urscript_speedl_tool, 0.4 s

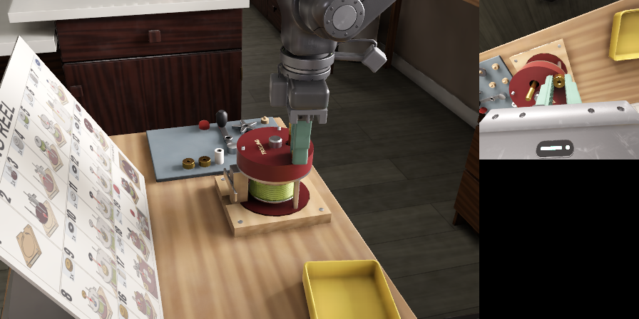R 88 393 654, 0 100 0, 2 0 -100, 18. Camera 515, 0 53 85, 100 -1 0

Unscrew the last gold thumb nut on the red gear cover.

speedl(in_tool([0.000, -0.001, 0.000, -0.01, 0.00, 0.00]), a=5)
rq_move(178)
